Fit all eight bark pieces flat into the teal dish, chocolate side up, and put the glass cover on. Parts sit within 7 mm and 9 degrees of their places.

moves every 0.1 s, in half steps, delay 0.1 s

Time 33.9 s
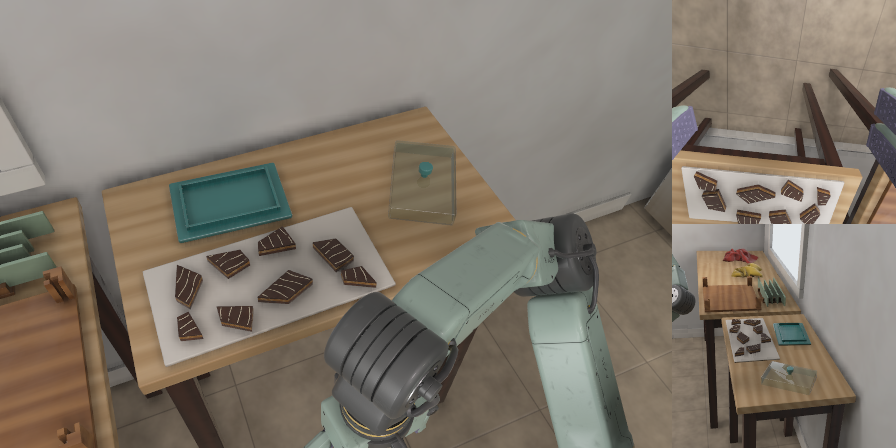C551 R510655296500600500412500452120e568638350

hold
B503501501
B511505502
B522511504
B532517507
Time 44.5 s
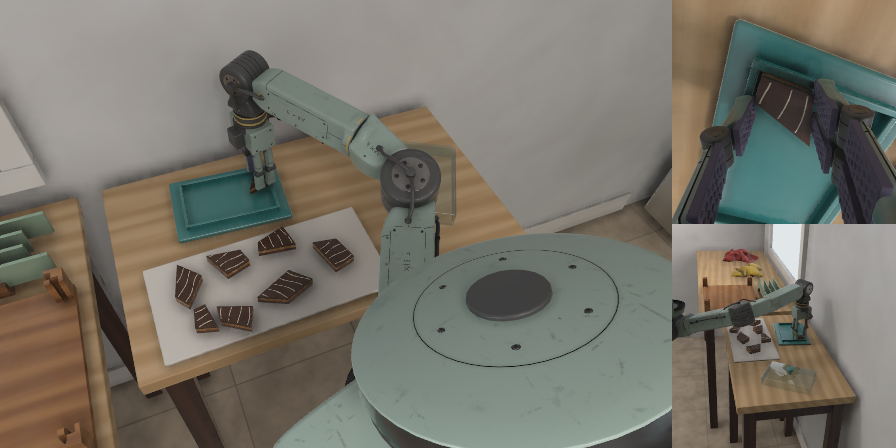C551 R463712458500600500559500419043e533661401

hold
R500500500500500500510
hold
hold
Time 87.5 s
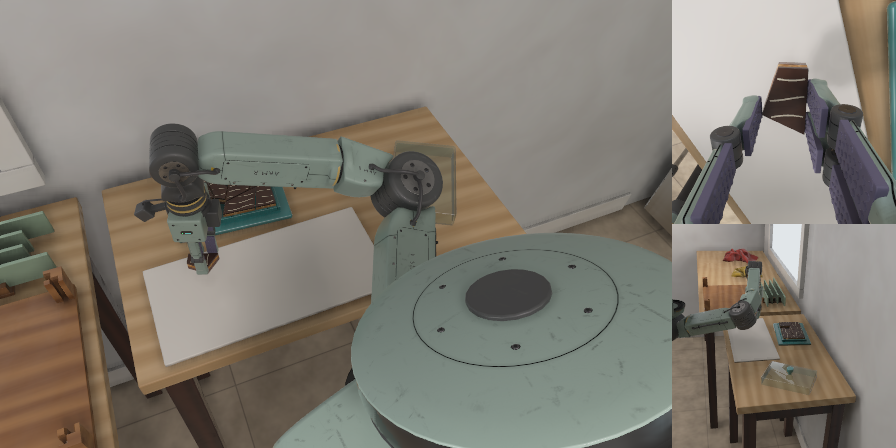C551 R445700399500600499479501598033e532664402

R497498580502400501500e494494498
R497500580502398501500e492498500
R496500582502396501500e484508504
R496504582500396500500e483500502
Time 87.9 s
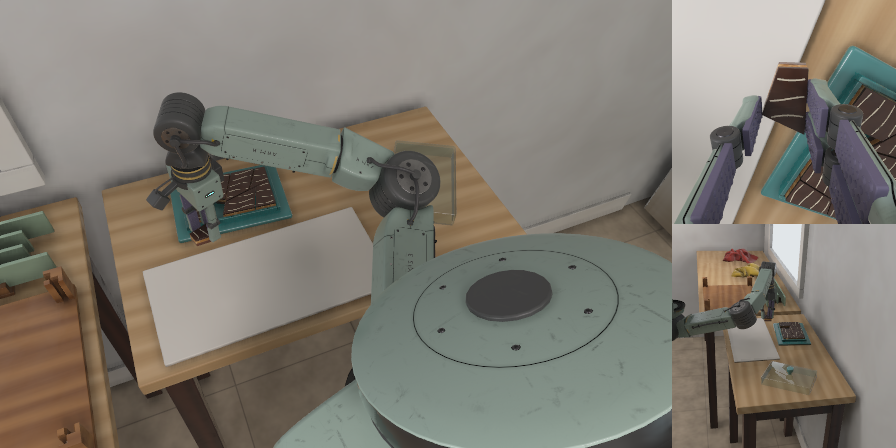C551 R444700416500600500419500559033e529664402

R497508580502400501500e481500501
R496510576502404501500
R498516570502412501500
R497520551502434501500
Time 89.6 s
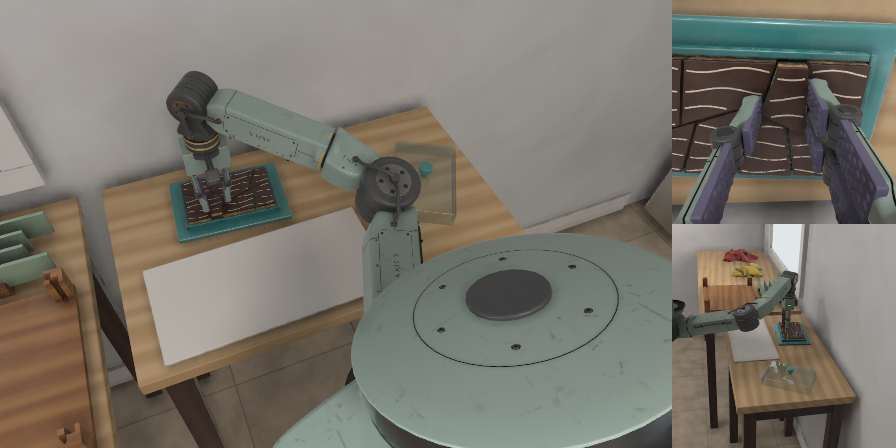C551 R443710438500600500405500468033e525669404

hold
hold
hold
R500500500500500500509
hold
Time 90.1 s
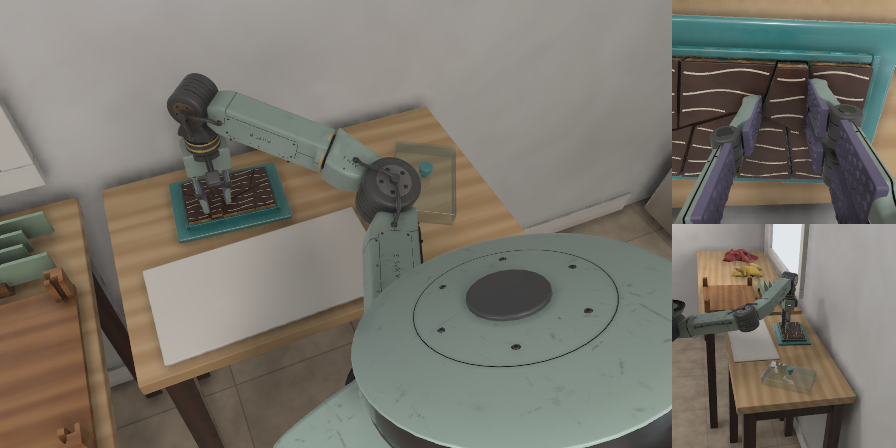C551 R443710438500600500405500468034e525669404

hold
hold
R502490501
R506476500
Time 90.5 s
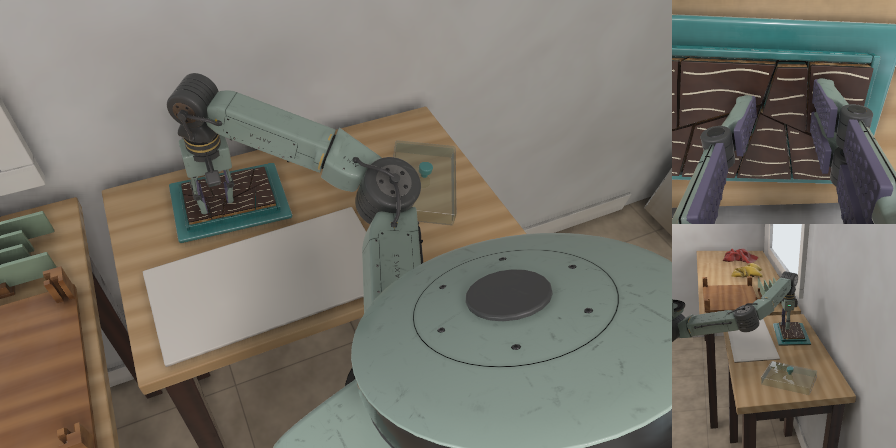C551 R444710438500600500405500468042e525669404

R528462503500504500500
R563456511500512500500
R599458518500518500508
R620466522500520500500
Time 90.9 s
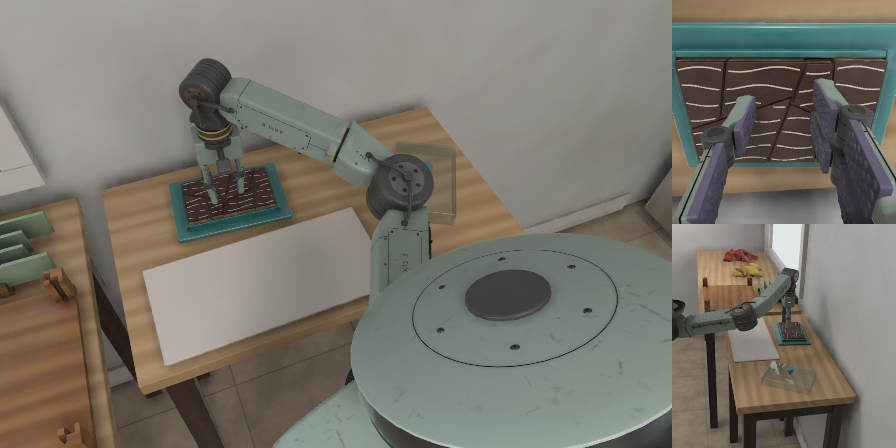C551 R456701440500600501403500475043e534665402

R626476524498520499500
R628482524498522499500
R628486524500522500500
R632490523501522498500e586484459
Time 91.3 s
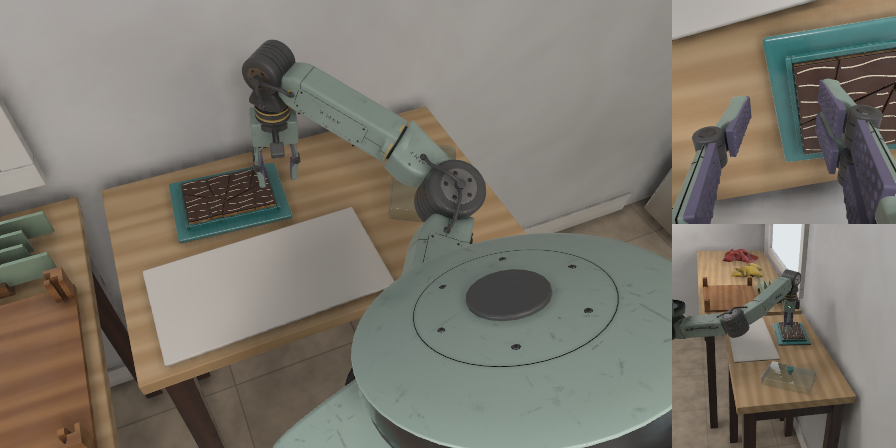C551 R483697445499600500400499490050e554664396

R630492525499522498500e578472451
R628494524498522499500e568480454
R630496525500522500500
R630500525501522498500
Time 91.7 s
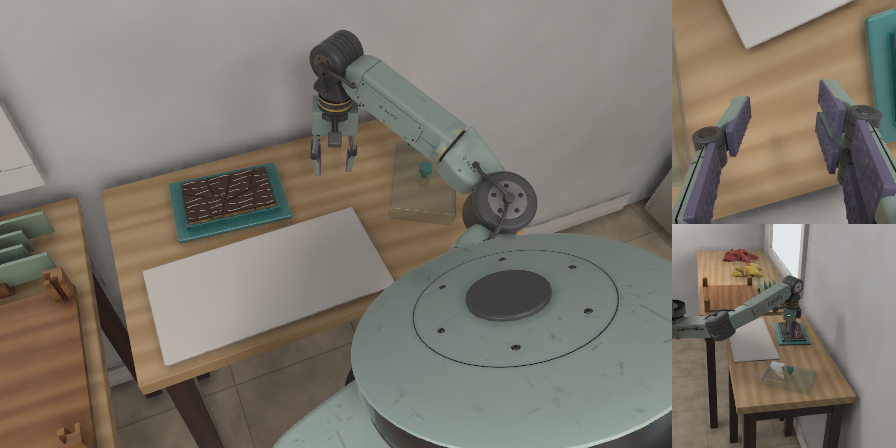C551 R510696450499600500400499506051e570661387

R631500523501524498500
R631502523500524500500
R628506524500522500500
R620510522499520498500
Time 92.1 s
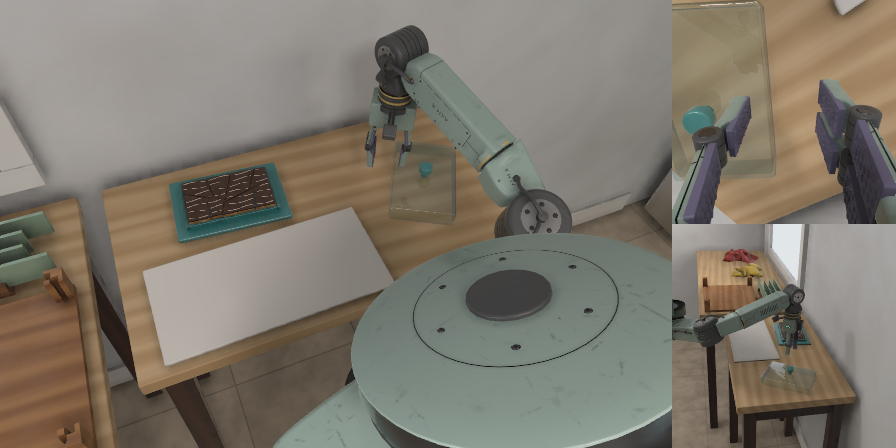C551 R538696455499600500403499523050e580663379

R597512518499516498500
R565514511501510498500
R533510507502506499500
hold
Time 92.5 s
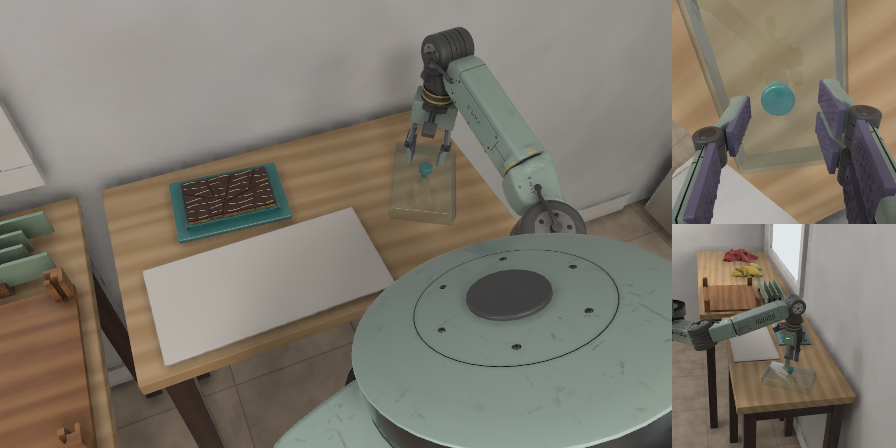C551 R553698457500600500405500531050e583664377

hold
hold
R498516499
R498528499
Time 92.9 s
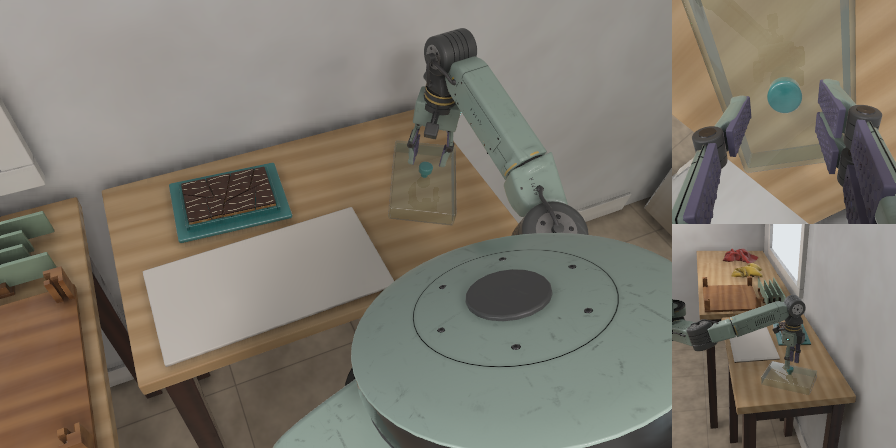C551 R553699457500600501405500532050e584665377

R500534500
R500528500
R500520500
R500510500499500502471
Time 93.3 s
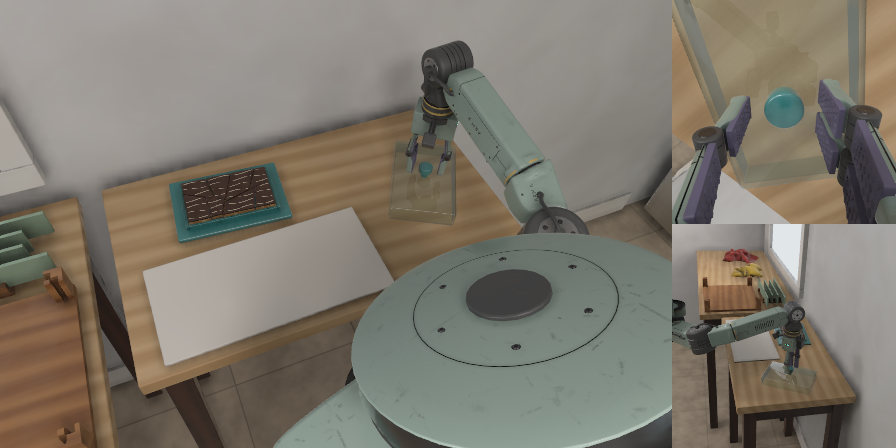C551 R553705457500600500405500532051e585668376

R500504500
R500502500500500500500
hold
hold
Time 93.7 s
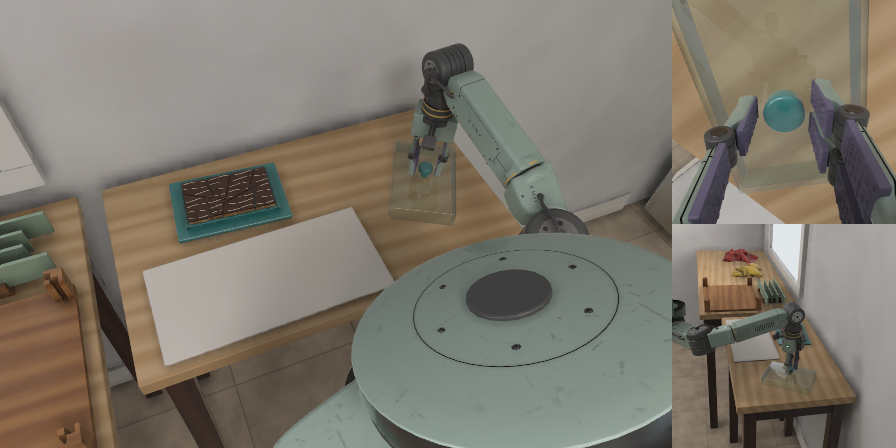C551 R553706457500600500405500532031e585668376

hold
hold
hold
R500496500
R500478500500500500490
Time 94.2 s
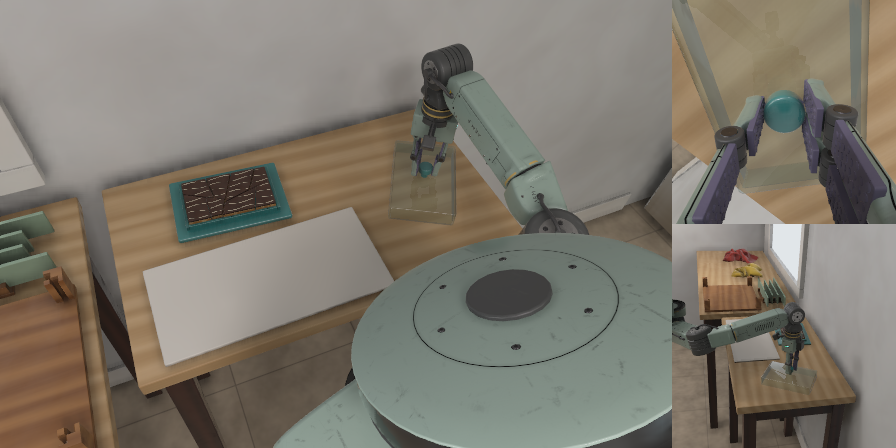C551 R553706457500600500405500532029e585668376

R492458500500502500500
R450448495500514500500
R404450488500528500500
R374462484500538500500
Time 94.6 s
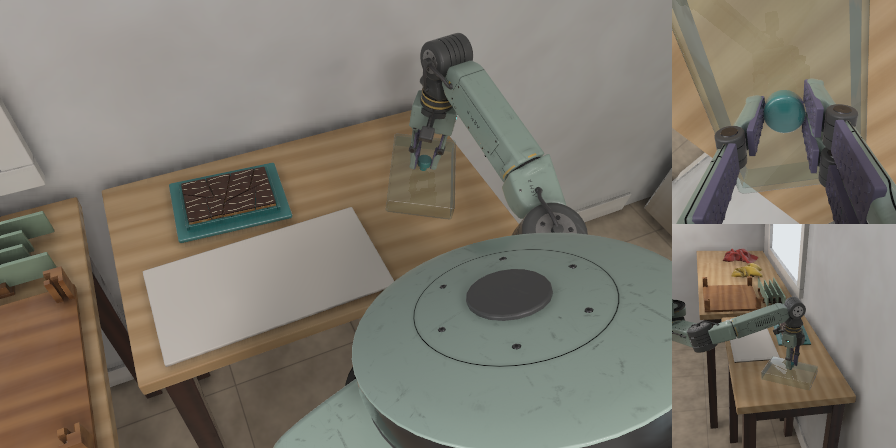C551 R546699457500600500408500538029e581663379

R362474483500542500500
R358482482500544500500
R360486483500544500500
R358488482499544502500
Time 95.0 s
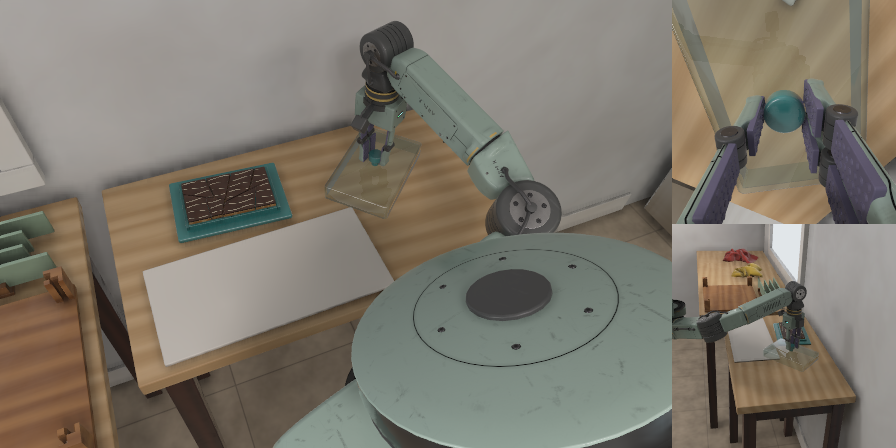C551 R518694454501600500424501565029e569658386

R358492482499544502500
R358492482502544501500e415476531
R360494483502542501500e410476527
R360496483502542501500e404482526
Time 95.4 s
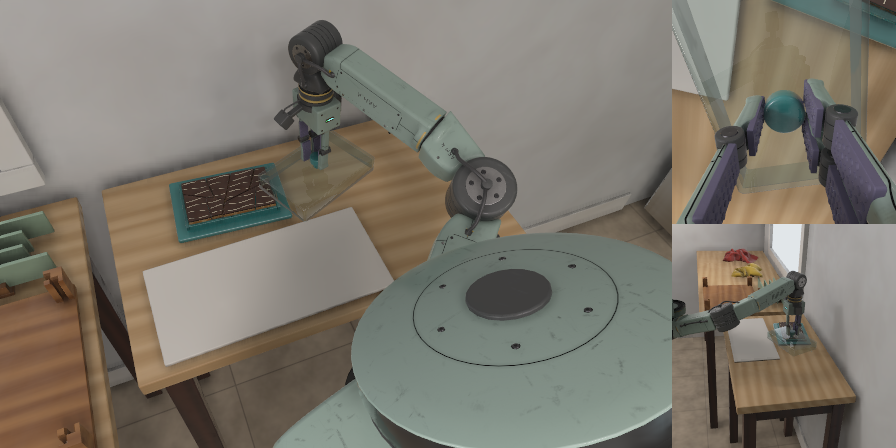C551 R488693450501600500449500586029e551653393

R362500483499544502500e398490524
R365504484499542502500e397496520
R375506487502538501500e401500515
R409510490502528501500e429502508
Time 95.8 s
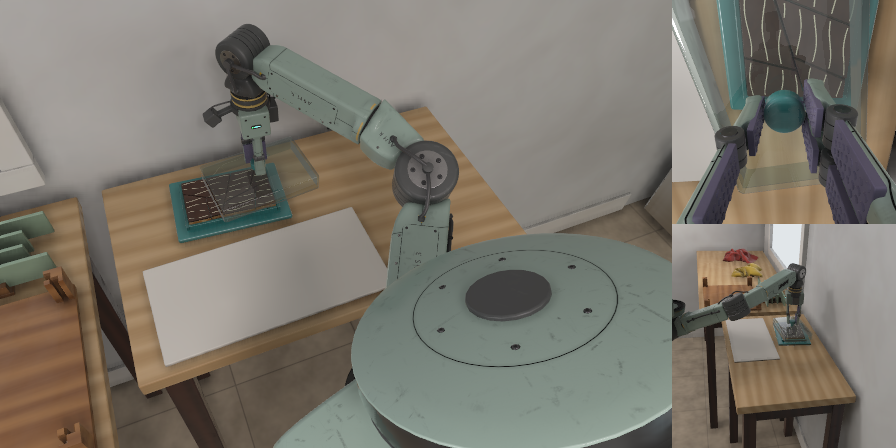C551 R459693447500600499477501597029e529652397

R446512494501518502500
R478508498
R494502500500502500500
hold
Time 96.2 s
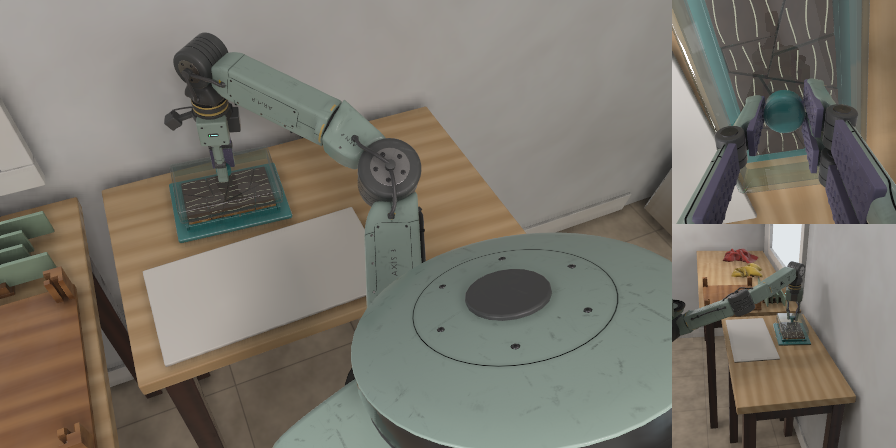C551 R448696445500600500489500599029e523653398

hold
hold
hold
R502496499
hold
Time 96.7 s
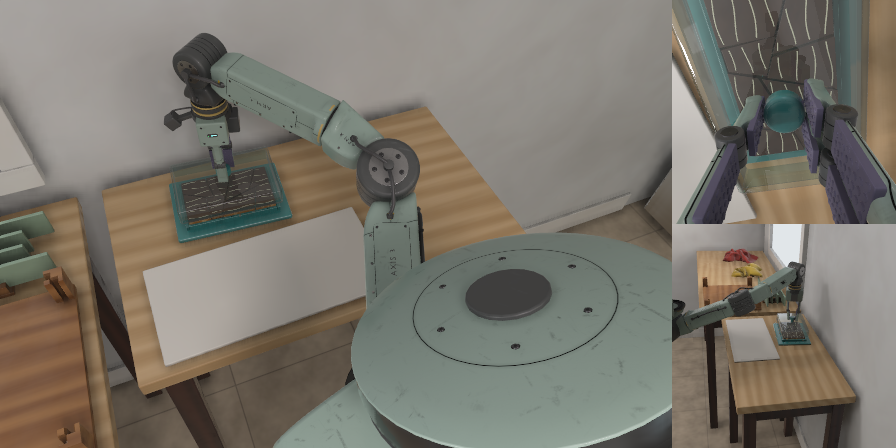C551 R448696445500600500489500599029e523653398

hold
hold
R500510500
R500524500
R502532501
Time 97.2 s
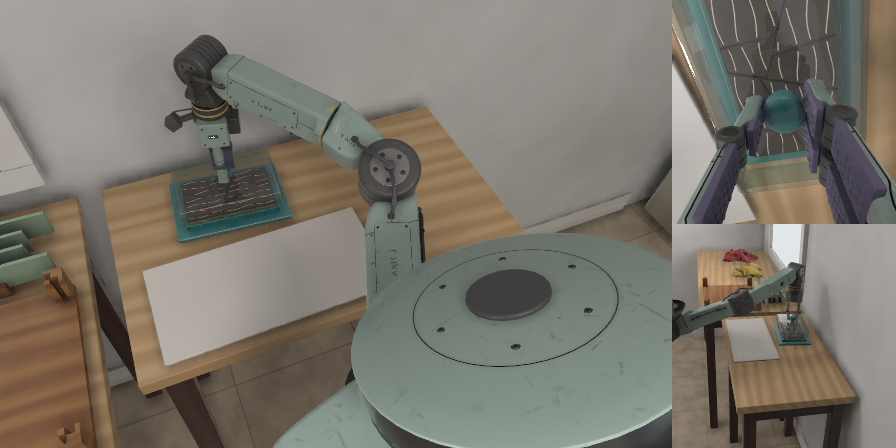C551 R448698445500600500488500599029e524654399

R502528499
R501516498
R500506500
R500500500
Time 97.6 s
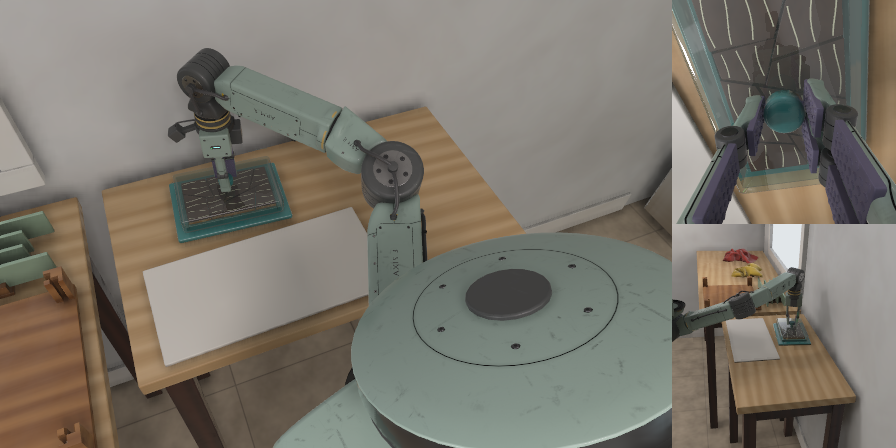C551 R448703445500600500489500599029e525656399

hold
hold
R500502500500500500521
hold
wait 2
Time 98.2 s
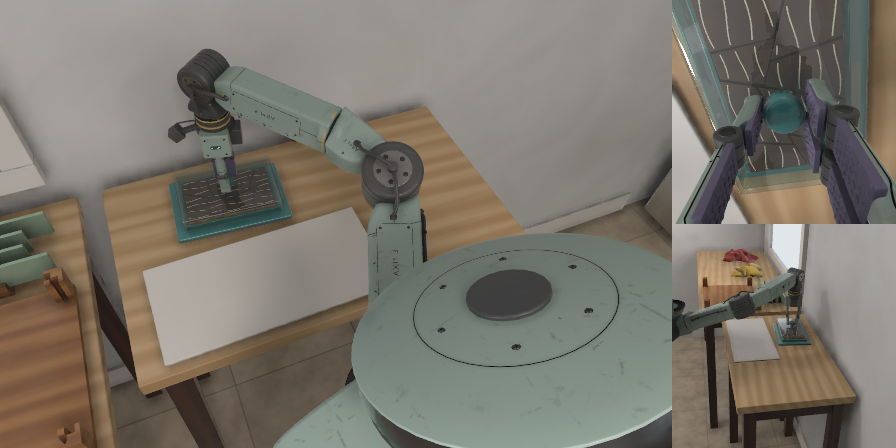C551 R448703445500600500489500599037e525656399

hold
hold
R500492500
R500476500
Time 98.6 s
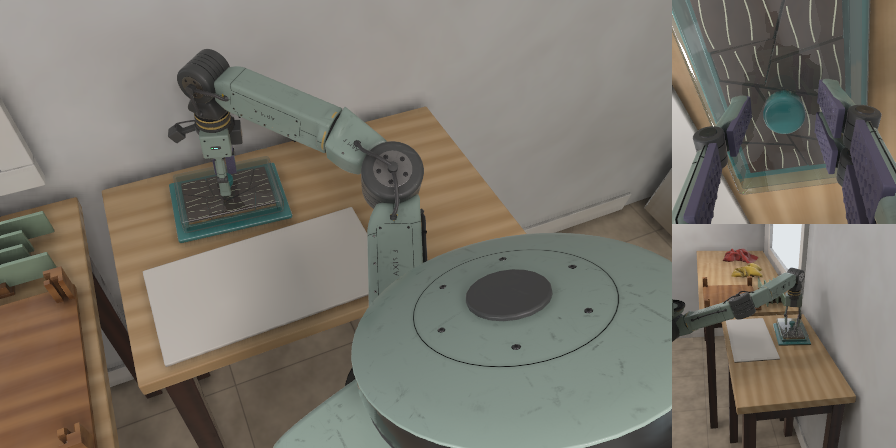C551 R448703445500600500489500599050e525656399

R503448495
R508420488
R515408475500500500510
R521406460e515470483
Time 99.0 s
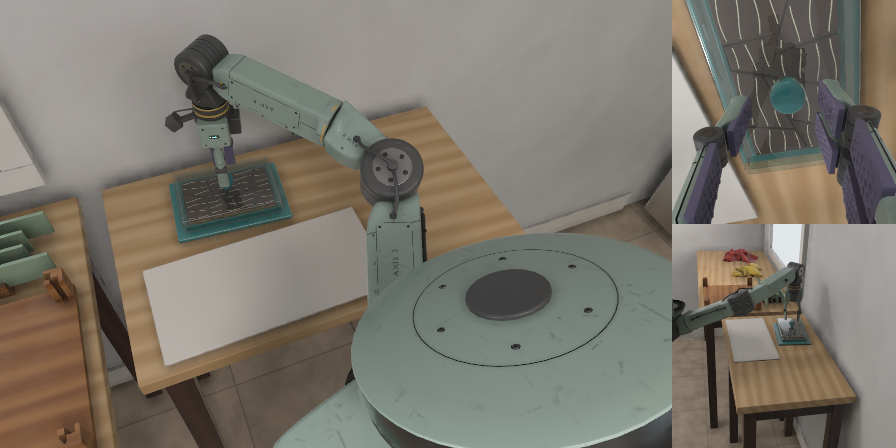C551 R449691444500600500489500599050e524649396

R523426461e520482489
R515448475
R508470488
hold
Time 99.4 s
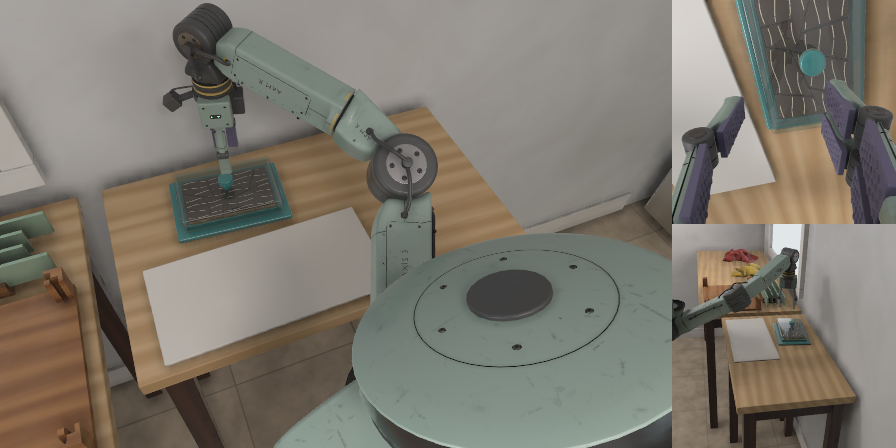C551 R453676437500600500488500599060e527646394

hold
hold
R500500500
hold
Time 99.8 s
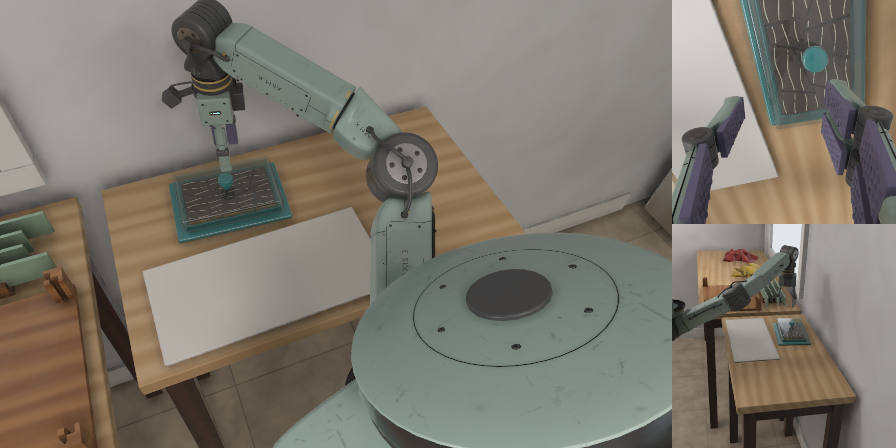C551 R453676437500600500488500599060e527646394

hold
hold
hold
hold
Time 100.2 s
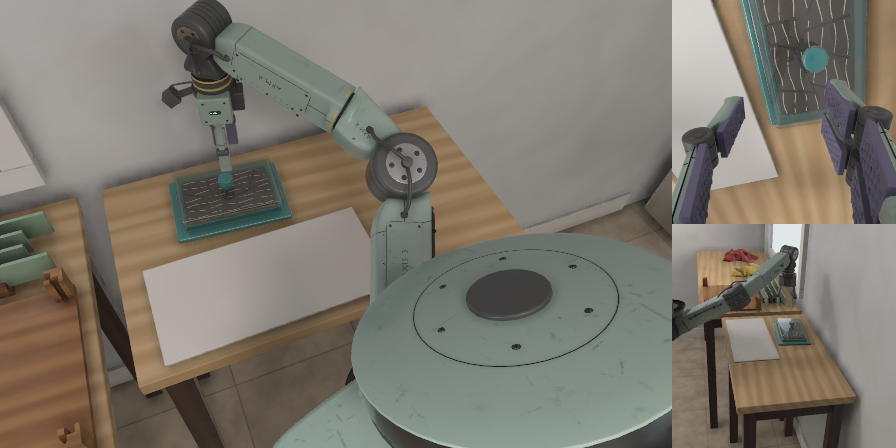C551 R453676437500600500488500599060e527646394

hold
hold
hold
hold
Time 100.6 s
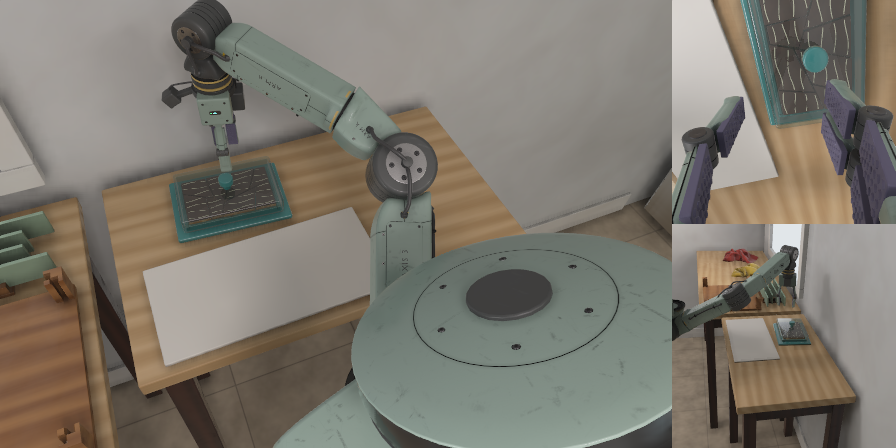C551 R453676437500600500488500599060e527646394

done
